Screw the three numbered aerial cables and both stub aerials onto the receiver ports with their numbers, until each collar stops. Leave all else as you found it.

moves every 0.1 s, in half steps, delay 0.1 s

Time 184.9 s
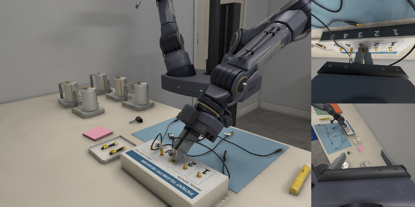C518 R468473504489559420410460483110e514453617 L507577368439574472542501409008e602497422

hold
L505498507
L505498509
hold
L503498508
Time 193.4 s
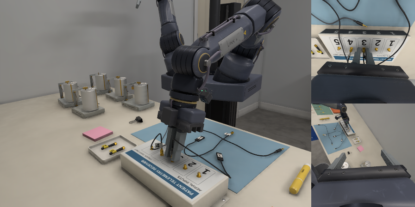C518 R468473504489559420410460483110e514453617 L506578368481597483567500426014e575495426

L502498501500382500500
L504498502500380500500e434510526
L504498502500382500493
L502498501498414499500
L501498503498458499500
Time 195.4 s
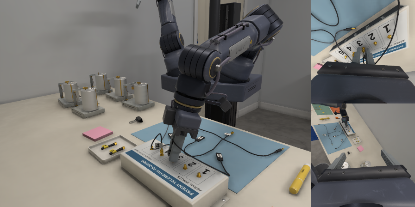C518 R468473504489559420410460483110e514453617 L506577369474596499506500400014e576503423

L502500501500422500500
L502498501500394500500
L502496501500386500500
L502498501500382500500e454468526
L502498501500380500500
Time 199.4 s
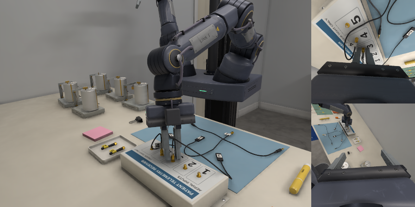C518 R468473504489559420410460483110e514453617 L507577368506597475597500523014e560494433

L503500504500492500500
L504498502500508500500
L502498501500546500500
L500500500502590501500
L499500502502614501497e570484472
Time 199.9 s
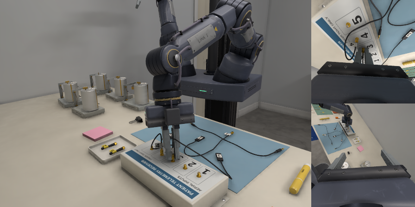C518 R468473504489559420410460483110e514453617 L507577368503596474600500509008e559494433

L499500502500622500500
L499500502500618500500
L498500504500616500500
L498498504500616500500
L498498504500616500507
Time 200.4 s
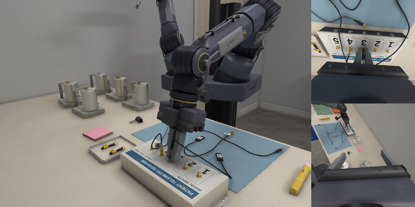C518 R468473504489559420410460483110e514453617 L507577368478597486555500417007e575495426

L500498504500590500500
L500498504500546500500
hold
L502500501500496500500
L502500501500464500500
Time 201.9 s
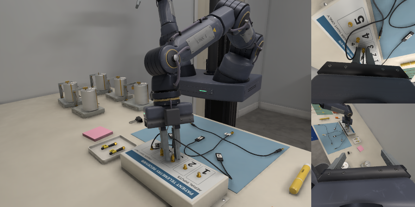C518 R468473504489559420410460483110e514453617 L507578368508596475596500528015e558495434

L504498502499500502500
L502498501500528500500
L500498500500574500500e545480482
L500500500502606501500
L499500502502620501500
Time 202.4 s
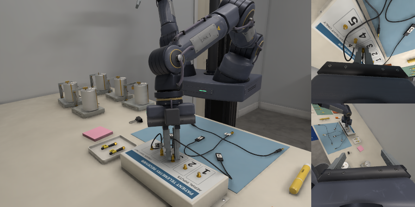C518 R468473504489559420410460483110e514453617 L507578368499597474600500496008e560493433

L499500502500618500500
L499500502500618500500
L496498503500616500500
L496498503500616500500
L498498504499604502506
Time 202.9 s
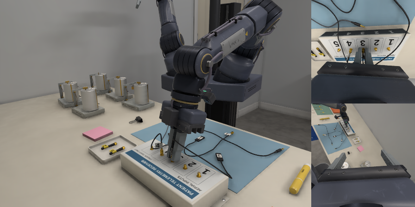C518 R468473503489559420410460483110e514453617 L507578368477597489544500410008e576496425

L498498504499566502500
L498498504500524500500
L499500502500502500500
L502500501500480500500
L502498501500438500500e507474504
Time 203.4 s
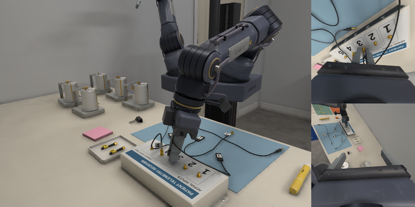C518 R468473504489559420410460483110e514453617 L506578368474597498507500400014e576503423

L502498501498402499500
L501498503498388499500
L502498501500386500500
L502498501500382500500
L503496499500378500500
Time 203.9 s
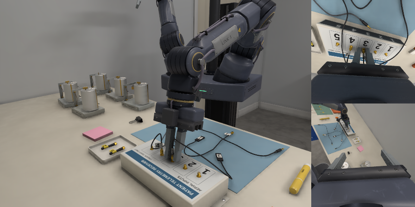C518 R468473504489559420410460483110e514453617 L507578368486597479583500445014e573493427

L502496501499378502500
L502498501499384502493e439530519
L501498503498428499500
L501500503500472500500
L504498502500496500500
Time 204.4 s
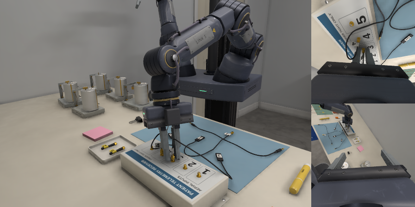C518 R468473504489559420410460483110e514453617 L507578368508597475596500528013e557496433

hold
hold
L502498501500500500497
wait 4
L503498499
hold
hold
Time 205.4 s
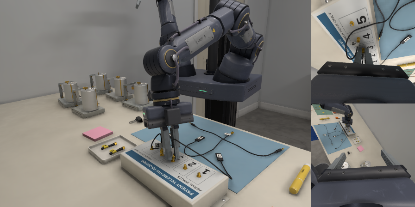C518 R468473504489559420410460483110e514453617 L507578368508597475596500529008e557496433

L503500499500550500500
L503500499500600500500
L501500498500620500500
L500500500500622500500
L500500500500618500500
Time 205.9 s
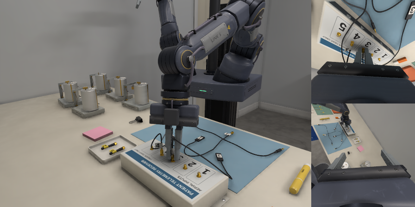C518 R468473504489559420410460483110e514453617 L507578368490597476592500462007e566492430

L500500500500616500500e551540469
L499500502500614500500
L499498502499614502507
L499500502499584502500
L499500502499540502500
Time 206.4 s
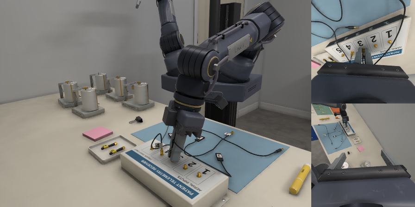C518 R468473503489559420410460483110e514453617 L507578368474597497514501401007e577501423

hold
L499500502498494499500
L499498502498456499500
L502496501500414500500
L502496501500390500500
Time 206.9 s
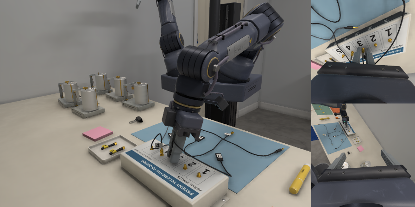C518 R468473504489559420410460483110e514453617 L507578368475597493527500404014e577502423

L501498503500386500500
L501498503500386500500e455474524
L502498501500384500500
L503498499500378500500
L504498502498378499493
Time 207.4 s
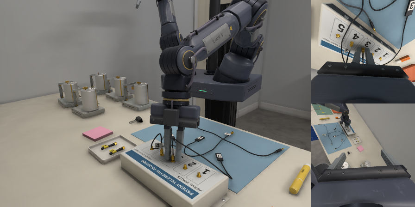C518 R468473504489559420410460483110e514453617 L507578368494597475597500477014e568492430

L503498504498408499500
L501498503499454502500
hold
L503498499500502500500
L503500499500536500500
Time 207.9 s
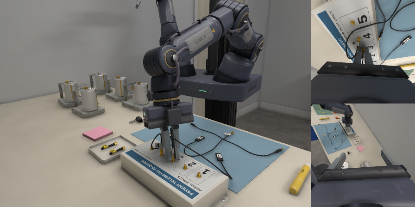C518 R468473504489559420410460483110e514453617 L507578368508597475595500531008e557496434

L503500499500582500497
L502500501500612500500e566480474
L501500503500622500500
L501500503500618500500
L501500503500618500500
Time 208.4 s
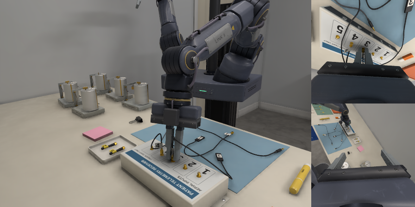C518 R468473504489559420410460483110e514453617 L507578368486597478586500450007e569492429

L501500503500614500500
L501500503500614500500
L501500503498594499507
L501500503498554499500
hold
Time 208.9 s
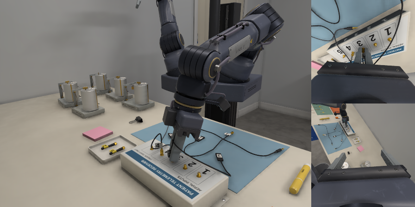C518 R468473504489559420410460483110e514453617 L507578368474597498509500400010e577502423

L501498503500500500500
L502498501500472500500
L500498500500430500500e506472505
L500498500500398500500
L502496501500386500500
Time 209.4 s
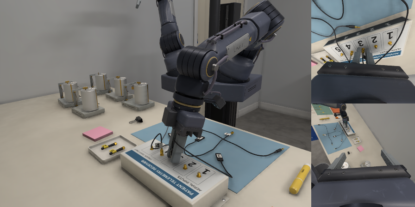C518 R468473504489559420410460483110e514453617 L507578368476597490538500408014e577500424

L502496501500384500500
L502498501500382500500
L502498501498382499500
L502498501498380499500
L502498501499392502493
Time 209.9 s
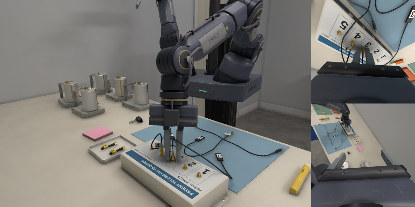C518 R468473504489559420410460483110e514453617 L507578368498597474600500490014e565492431

L501498503500434500500
L504498502500472500500
L504498502500498500500
L502498501500520500500
L502500501500564500500e541480484
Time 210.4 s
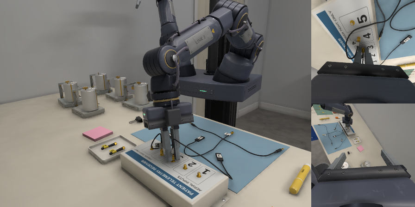C518 R468473504489559420410460483110e514453617 L507578368507597475597500526008e557496434

L502500501500602500497
L502500501500620500500
L501500503500622500500
L501500503500616500500
L501500503500614500500
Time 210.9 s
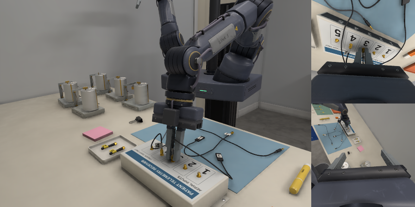C518 R468473504489559420410460483110e514453617 L507578368484596479579500439008e571492428

L501498503501616498500
L501498503500608500506
L501498503500568500500
hold
L501498503498504499500
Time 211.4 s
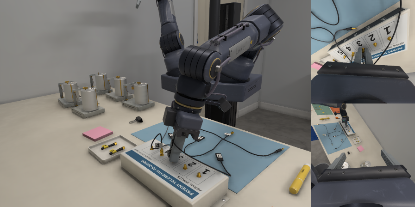C518 R468473504489559420410460483110e514453617 L507578368474597498508501400014e577503423

L502500501
hold
hold
hold
hold
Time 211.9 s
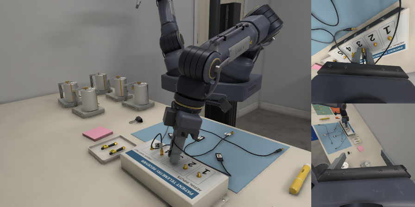C518 R468473504489559420410460483110e514453617 L507578368474597498508500400014e576503423

hold
hold
L499498502
hold
hold
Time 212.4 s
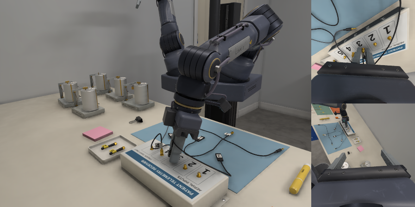C518 R468473504489559420410460483110e514453617 L506578368474597498508500400014e576503423

hold
hold
L502498501500454500500e507482504
L502498501500406500500
L501496503500388500500
L501496503500384500500
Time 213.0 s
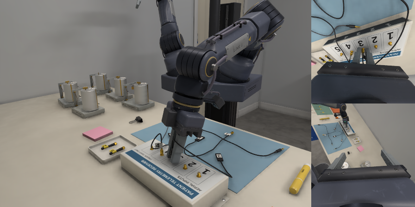C518 R468473504489559420410460483110e514453617 L507578368477597490540500408014e577499424

L502498501500380500500
L502498501500378500500
L502498501500378500500e434510526
L502498501498384499493
L502498501498416499500
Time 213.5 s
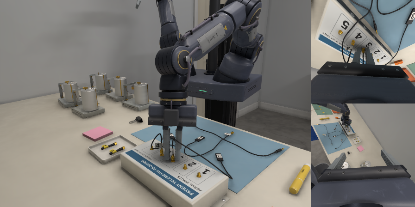C518 R468473504489559420410460483110e514453617 L507578368498597475600500492014e563493432

L501498503499460502500
L504498502499490502500
L504498502500506500500
L500500500500546500500
L500500500500590500500
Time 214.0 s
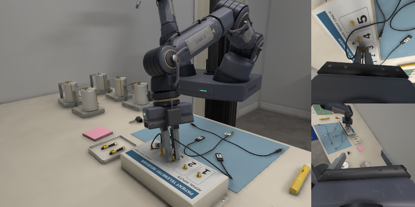C518 R468473504489559420410460483110e514453617 L507578368508597475596500529008e557496434

L500500500500616500497
L499500502500620500500e573502469
L499500502500618500500
L499500502500616500500
L499500502500618500500
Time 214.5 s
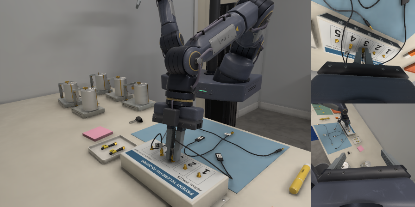C518 R468473504489559420410460483110e514453617 L507578368484597480579500438008e573493427

L498500504500616500506
L498500504500588500500
L498500504500546500500
hold
L499500502500496500500
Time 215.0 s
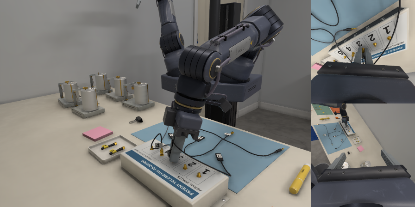C518 R468473504489559420410460483110e514453617 L507578368474597499506500400011e576504423

L502498501500464500500
L502496501500422500500
L502496501498394499500
L502498501498386499500e472458522
L502498501500382500500
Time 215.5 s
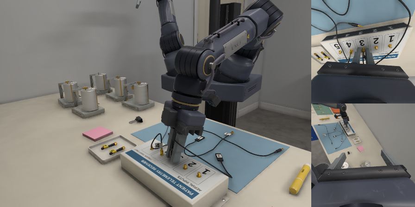C518 R468473504489559420410460483110e514453617 L506578368478597487551500414014e576497425

L503498499500380500500
L502496501499380502500
L504498502499380502500
L504498502500402500493
L501498503500442500500
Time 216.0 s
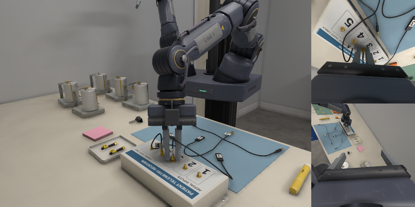C518 R468473504489559420410460483110e514453617 L507578368501597474600500506014e561493432

L502500501500480500500
L502498501500500500500
L500500500500528500500
L500500500500574500497
L500500500500608500500e568478475
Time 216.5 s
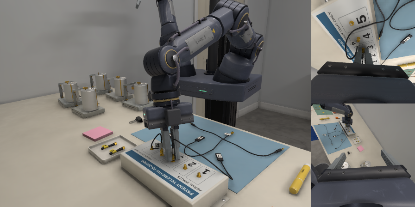C518 R468473504489559420410460483110e514453617 L507578368506597475597500524008e557495434

L499500502500620500500
L499500502500620500500
L499500502500616500500
L499500502500616500500
L498500504500618500500
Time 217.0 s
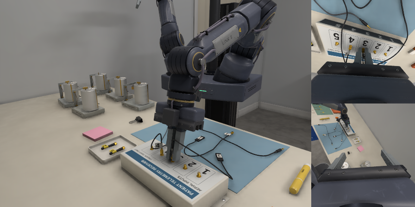C518 R468473504489559420410460483110e514453617 L507578368482597482570500429007e574494426

L498500504500602500507
L498500504500562500500
L499500502499524502500
L499500502500502500500
L502498501500480500500
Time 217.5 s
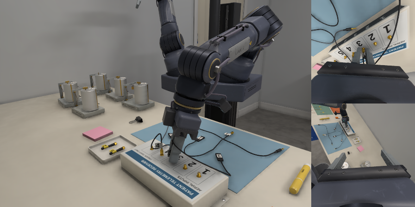C518 R468473504489559420410460483110e514453617 L506578368474596499505500400014e576504423

L502498501500438500500
L502498501500402500500e497456512
L501498503500386500500
L502498501500386500500
L503496499500380500500
